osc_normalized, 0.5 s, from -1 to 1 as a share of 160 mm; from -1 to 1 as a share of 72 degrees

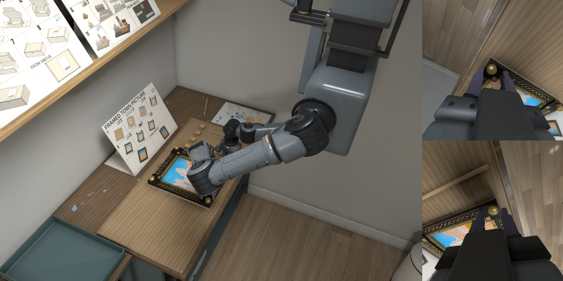R 395 -115 87, 0 0 -100, -98 20 0, 40. L 397 128 87, 0 0 -100, 93 38 0, 41. Base. Camera -35 1069 1370, 30 -67 -68, -90 -43 2

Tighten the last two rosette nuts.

[0.001, -0.293, 0.333, -0.001, 0.000, 0.212, 0.15, -0.002, 0.290, 0.329, 0.002, 0.003, 0.212, 0.13, 0.000, 0.000, 0.000]
